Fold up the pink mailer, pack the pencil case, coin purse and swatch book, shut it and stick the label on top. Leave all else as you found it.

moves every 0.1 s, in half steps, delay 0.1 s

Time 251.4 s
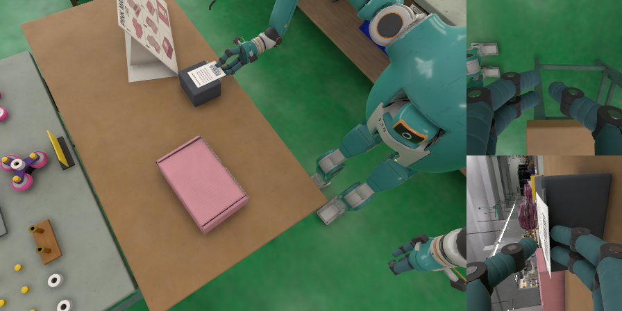C566 R501703424417512446510599507010t500485645i512513647m488512647e571627475 L615685262494600497416493446008t500513645i512488646m488488646e686628233

Rt500504501i500494500m500494500
Rt500504501i500494500m500494500
Rt500505500i500494500
Rt500506500
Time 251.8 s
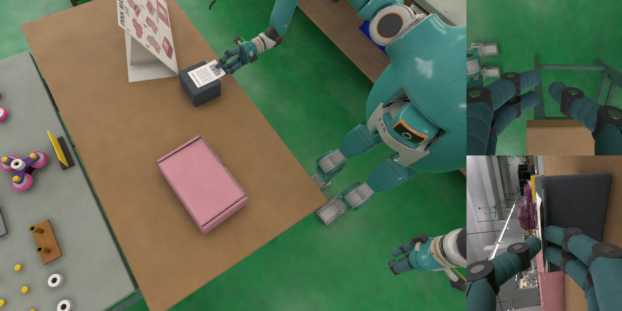C566 R501703424417513446510599507000t500490646i512506647m488506647e571627475 L615685262494600497416493446008t500513645i512488646m488488646e686628233

Rt500512494i500492496m500490495
Rt500522486i500483490m500481489
Rt500530479i500476485m500474484
Rt500528481m500476486
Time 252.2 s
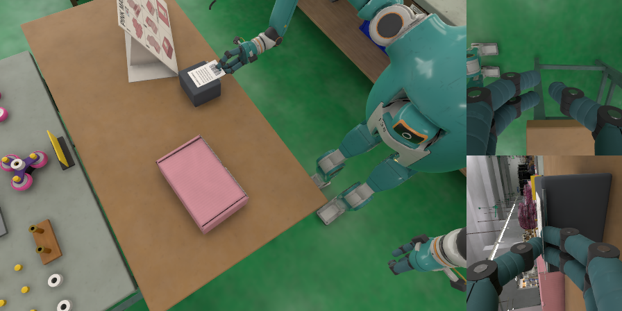C566 R501703424417512446510599507000t500493645i512504646m488504646e570627475 L615686262494600497416493446008t500513645i512488646m488488646e686628233

R501500502t500528481i500477487m500476486
hold
hold
R501488502
R501474502
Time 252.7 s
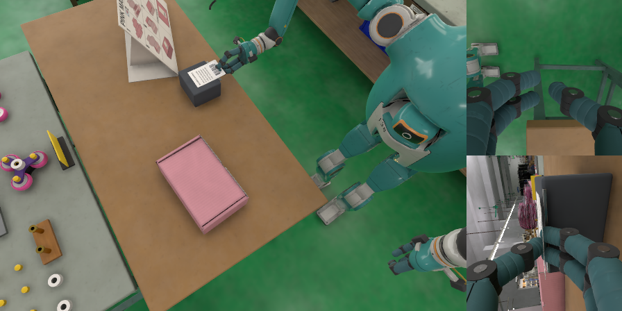C566 R501702424417513446510599507000t500493645i512504646m488504646e571627475 L615686262494600497416494446008t500513645i512488646m488488646e687628233

R501456502
R500442500
R500436491
R498438476
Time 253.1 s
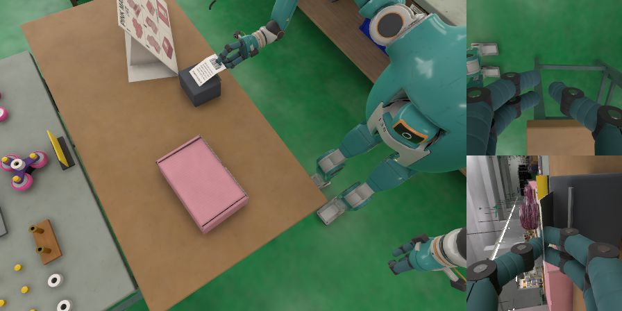C566 R501693425417513446511599507000t500493644i512504646m488504646e576618476 L615685262494600497416493446008t500513645i512488646m488488646e686628233

R494460441
R494482409500498500500
R495496390501496497500
R498500391
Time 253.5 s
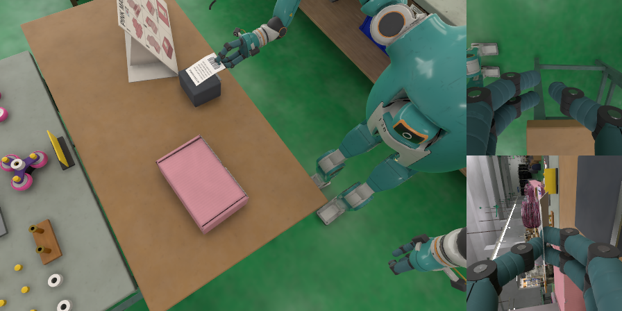C566 R500686407418513445511599507000t500493644i512504646m488504646e575619475 L615686262494600497416493446008t500513645i512488646m488488646e686628233

R504500390502498499500
R510500393502498499500
R520500394
R529500396500498500500e452544460
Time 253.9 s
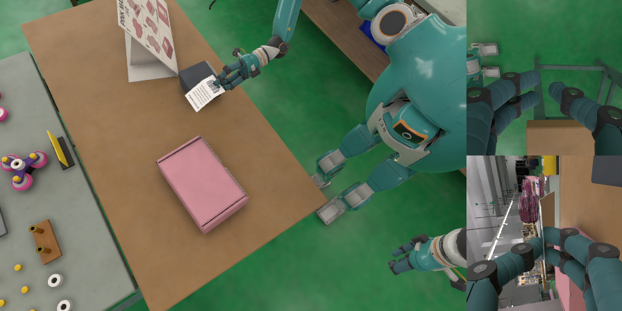C566 R501686387418514444512599508000t500493644i512504646m488504646e565629470 L615685262494600497416493446008t500513645i512488646m488488646e686628233

R537500396500496500500e448540453
R543498397502496499500e451544445
R550502402
R555496407
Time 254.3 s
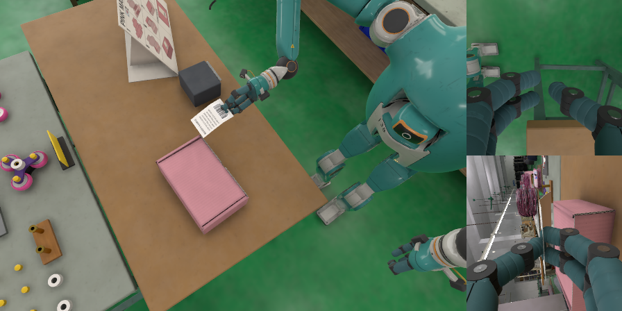C566 R509686365419515443512599509000t500493644i512504646m488504646e555638459 L615685262494600497416493446008t500513645i512488646m488488646e687627233

R558504407
R556500408500498500500e458550414
R558500407
R558500407502498499500
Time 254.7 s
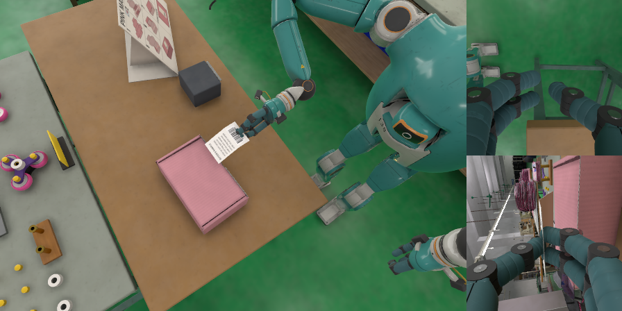C566 R522686345420516442512599509000t500493644i512504646m488504646e545650441 L615686262494600497416494446008t500513645i512488646m488488646e686628233

R558498407
R558500407
R558500407499498498500e495540386
R559500409e502532386
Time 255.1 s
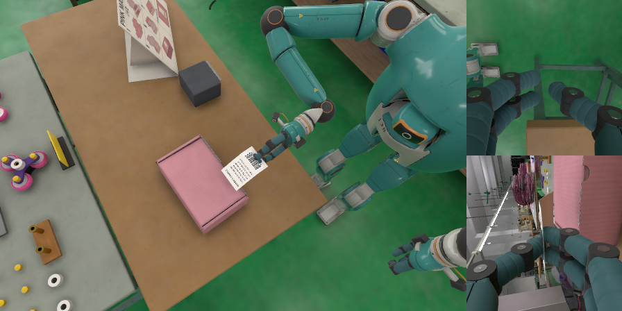C566 R534686325420517442513599510000t500493644i512504646m488504646e542660417 L615685262494600497416493446008t500513645i512488646m488488646e686628233

R559498409500498500500e512530387
R555500414e519526395
R536500445e516514436
Re506504478
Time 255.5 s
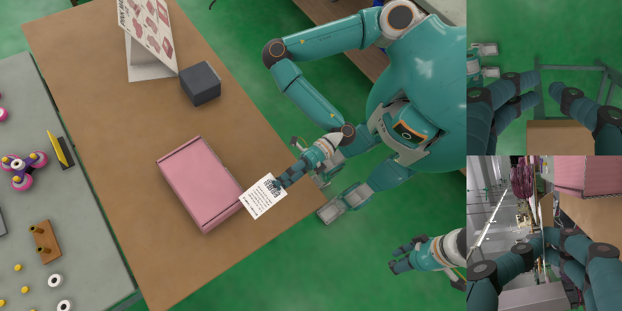C566 R545686306421517441514599510000t500493644i512504646m488504646e545665397 L615685262494600497416493446008t500513645i512488646m488488646e686628233

Rt500527482m500475485
hold
hold
hold
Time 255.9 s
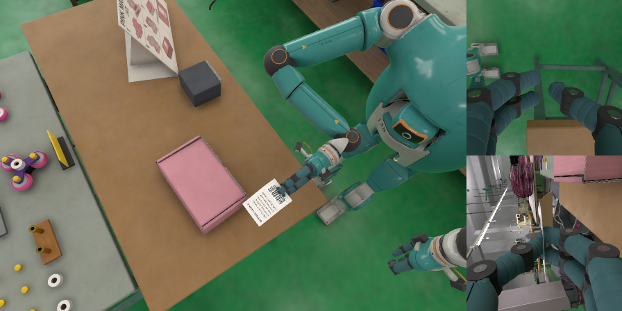C566 R546686306421517441514599510000t500493644i512504646m488504646e545665397 L615685262494600497416493446008t500513645i512488646m488488646e686628233

B501498500
B504494500
B509488500
B514482500
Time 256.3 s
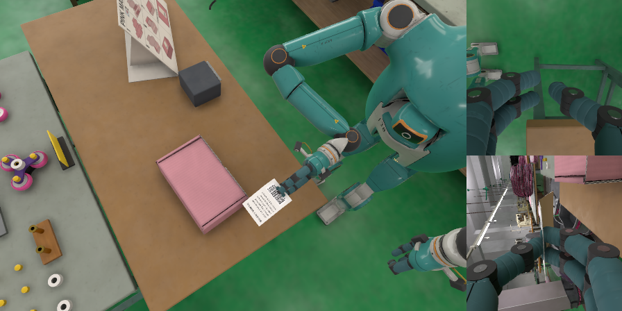C566 R544686307421517441513599510000t500493644i512504646m488504646e542665398 L613685263494600497416493446008t500513645i512488646m488488646e684628234

B518476500
B522471500
B524468500
B526466500
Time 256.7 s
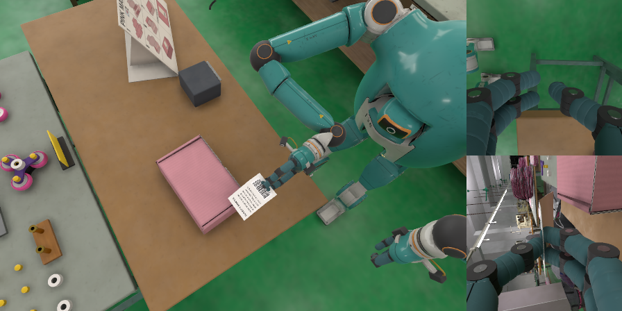C566 R531686311421517441514599510000t500493644i512504646m488504646e529665403 L600685268494600497416493446008t500513645i512488646m488488646e670628239

B526465500
B526465500
B525467500
B523470500
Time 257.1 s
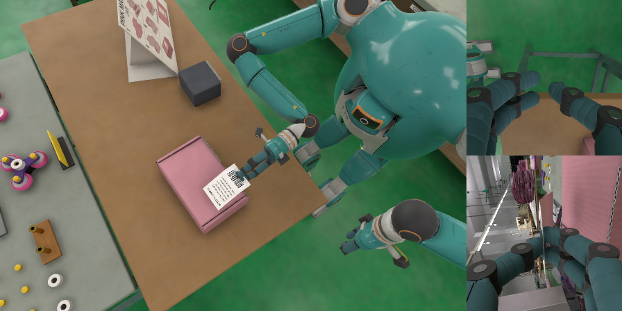C566 R514686318421517441514599510000t500493644i512504646m488504646e511665410 L583685274494600497416493446008t500513645i512488646m488488646e652628245

B520473500
B517478500
B513483500
B508490500
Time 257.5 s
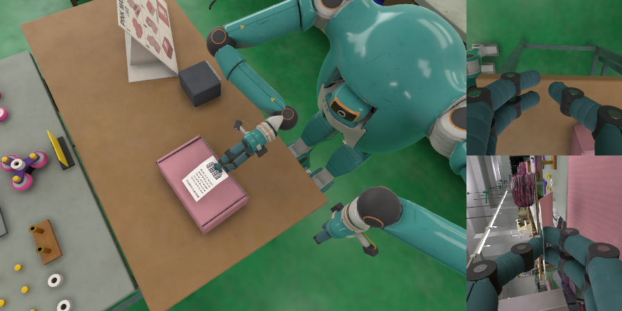C566 R500686323421517441514599510000t500493644i512504646m488504646e499665414 L569685280494600497416494446008t500513645i512488646m488488646e641628250

hold
hold
hold
hold
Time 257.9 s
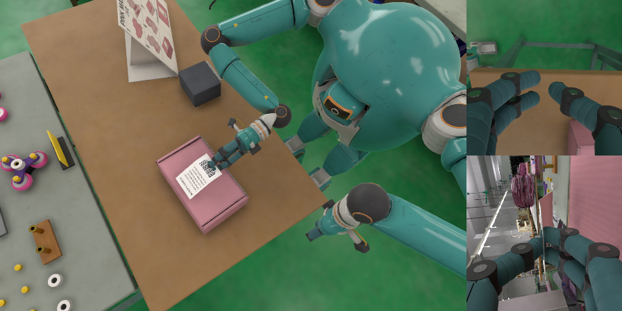C566 R499686323421517441514599510000t500493644i512504646m488504646e498665414 L568685280494600497416493446008t500513645i512488646m488488646e640628250

hold
L456496516499500503500
L416494530
L393492535498500504500
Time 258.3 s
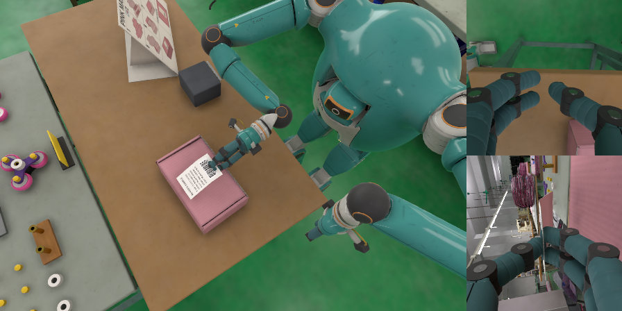C566 R499686323421517441514599510000t500493644i512504646m488504646e498665414 L559685283493600497416492447008t500513645i512488646m488488646e630630250

L393492535498500504500
L398490535497500506500
R501500502 L398492535
L396492536498500505500
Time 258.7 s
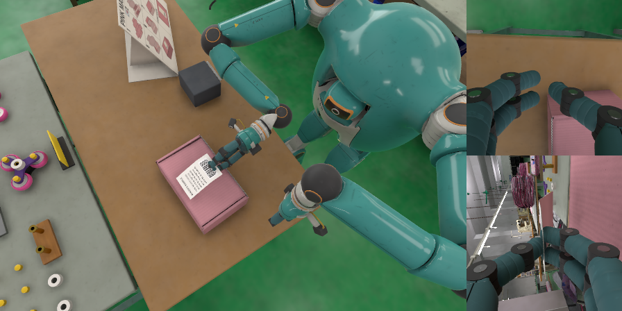C566 R499686323421517441514599510000t500493644i512504646m488504646e498665414 L537683290490599496416489447008t500513645i512488646m488488646e607633255

L396492536498500505500e412496543
L398492535497500506500
L398492535497500506500
Rt500527483i500477486 L398490535497502506500
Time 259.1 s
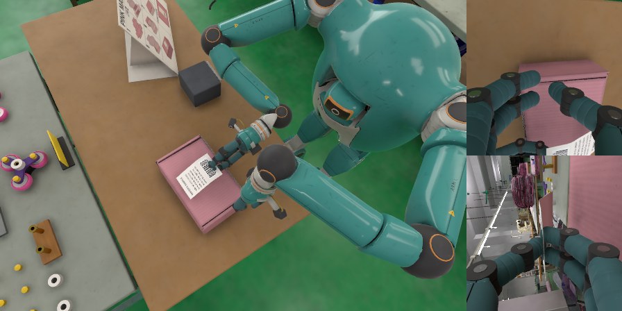C566 R499686324421517441514599510000t500493644i512504646m488504646e498665414 L517682297487599494416486447008t500513645i512488646m488488646e588633266

L398492535497502506500
L396492536499500507500
R498500501 L398492535499500507500
L403492532498500505500
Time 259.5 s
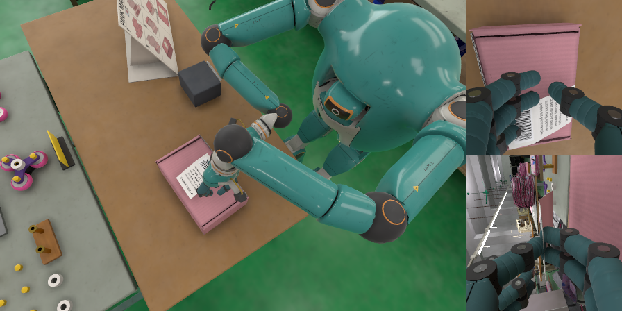C566 R499686324421517441514599510000t500493644i512504646m488504646e498665414 L495680305484598494417483447008t500513645i512488646m488488646e572632283

L408492532497500506500
L437494522
L473498509
hold
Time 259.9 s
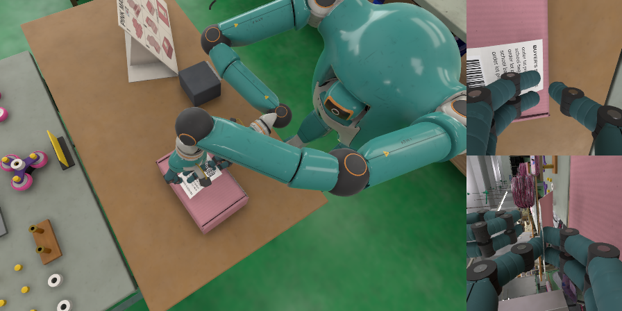C566 R499686324421517441514599510000t500493644i512504646m488504646e498665414 L479678311482598492417480448008t500513645i512488646m488488646e563631299

L501500497
R500502500
R499502503
hold
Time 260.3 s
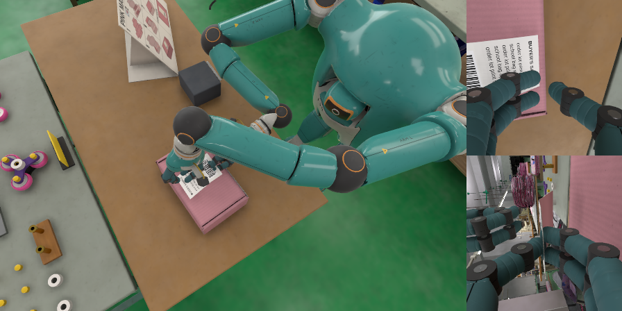C566 R499687324421517441514599510000t500493644i512504646m488504646e498666415 L479678311481598492417480448008t500513645i512488646m488488646e563631299

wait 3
Rm500474484
hold
hold
R498500501502500499500
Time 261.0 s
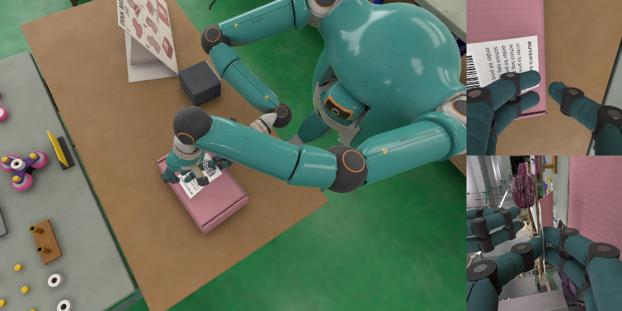C566 R499687324421517441514599510000t500493645i512504646m488504646e498665415 L479678311481598492417480448008t500513645i512488646m488488646e563631299

hold
hold
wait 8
R499502503
hold
